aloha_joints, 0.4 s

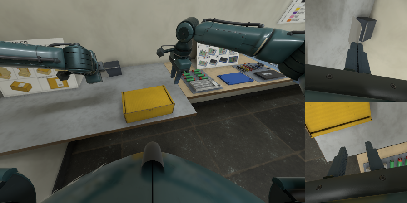R joints 103 27 -96 83 96 -86 -49, 544 -110 153, 14 3 -99, 96 25 14, 37. L joints 125 48 -124 121 50 -75 -171, 540 257 193, 76 28 -59, 56 18 81, 0. Torso joints 307. Base. Head 0 46. Camera 110 0 436, 70 0 -72, 0 -100 0
[2.175, 0.842, -2.170, 2.112, 0.869, -1.308, -2.981, 0.00, 1.799, 0.470, -1.668, 1.444, 1.671, -1.498, -0.858, 0.33, 0.307, 0.000, 0.000, 0.000, -0.001, 0.801]

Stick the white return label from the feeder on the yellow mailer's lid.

[2.414, 0.870, -2.214, 2.353, 1.207, -1.350, -2.944, 0.00, 1.798, 0.469, -1.668, 1.442, 1.671, -1.498, -0.859, 0.24, 0.307, 0.000, 0.000, 0.000, -0.001, 0.800]
